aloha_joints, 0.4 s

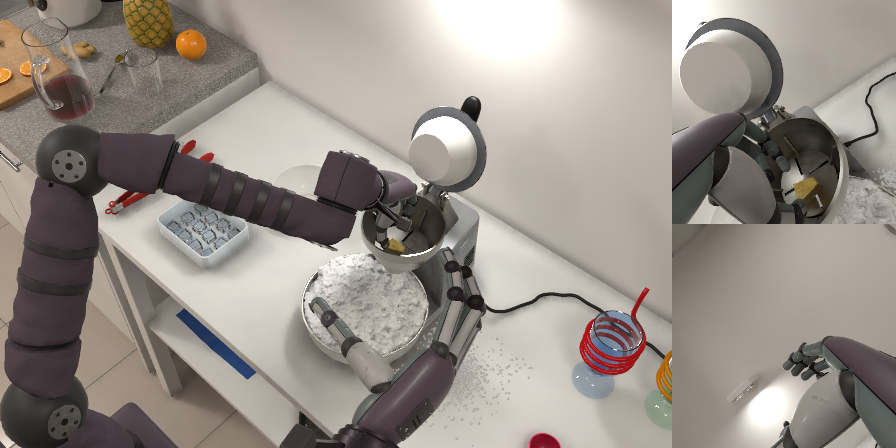R joints -9 -57 10 132 26 12 41, 336 -181 606, 59 81 1, 77 -57 29, 114, tips 15 -24 137, 21 109 141, 4 109 141, -13 110 136, -28 111 118. L joints 7 31 40 107 -83 53 81, 657 52 226, 4 1 -100, -99 -10 -4, 19, tips 15 -17 140, 15 -67 140, 6 -35 80, -9 -32 70, -22 -32 62. Torso joints 522. Camera 6 -438 1175, 47 46 -75, 68 -73 -1
[0.120, 0.538, 0.699, 1.860, -1.454, 0.921, 1.416, 0.17, 0.015, -0.017, 0.140, 0.015, -0.067, 0.140, 0.006, -0.035, 0.080, -0.009, -0.032, 0.070, -0.022, -0.032, 0.062, -0.158, -1.000, 0.182, 2.297, 0.450, 0.205, 0.718, 1.00, 0.015, -0.024, 0.137, 0.021, 0.109, 0.141, 0.004, 0.109, 0.141, -0.013, 0.110, 0.136, -0.028, 0.111, 0.118, 0.522]

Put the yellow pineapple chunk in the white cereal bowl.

[0.110, 0.623, 0.711, 1.746, -1.323, 0.994, 1.300, 0.17, 0.015, -0.017, 0.140, 0.015, -0.067, 0.141, 0.006, -0.035, 0.080, -0.009, -0.031, 0.070, -0.022, -0.032, 0.063, -0.158, -1.000, 0.182, 2.297, 0.450, 0.205, 0.718, 1.00, 0.015, -0.024, 0.137, 0.021, 0.109, 0.141, 0.004, 0.109, 0.141, -0.013, 0.110, 0.136, -0.028, 0.111, 0.118, 0.522]
